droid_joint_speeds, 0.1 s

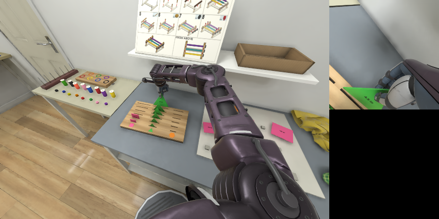R joints 94 37 -110 64 -104 69 -108, 619 -278 97, -21 10 -97, 74 -63 -23, 0, tips 13 30 104, 20 43 105, 6 43 105, -8 35 50, -18 34 45. Torso joints 637. Base. Head -28 47. Camera 122 -40 558, 60 -32 -73, -47 -88 0

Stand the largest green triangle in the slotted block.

[-0.03, -0.12, 0.01, -0.20, 0.12, 0.16, -0.03, 1.00, 0.000, 0.000, 0.000, 0.000, 0.000, 0.000, 0.000, 0.000, 0.000, 0.000, 0.000, 0.000, 0.000, 0.000, 0.000, 0.000, 0.000, 0.000, 0.00, 0.00, 0.00]
